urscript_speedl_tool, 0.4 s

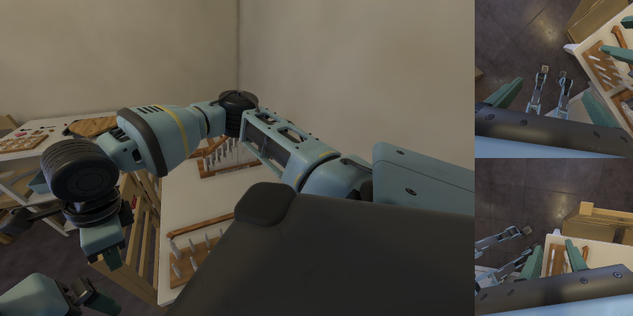R -254 353 136, -17 97 -14, -65 0 76, 42. L -210 305 -4, 0 100 0, 53 0 85, 110. Base. Head -57 38. Camera 607, 0 61 79, 100 0 0

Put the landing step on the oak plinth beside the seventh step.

speedl(in_tool([0.000, 0.000, 0.000, 0.00, 0.00, 0.00]), a=5) # right
rq_move(158) # right
speedl(in_tool([0.000, 0.000, 0.000, 0.00, 0.00, 0.00]), a=5) # left
rq_move(0) # left
set_base([-0.001, -0.040, -0.029])
set_head([0.00, 0.00])
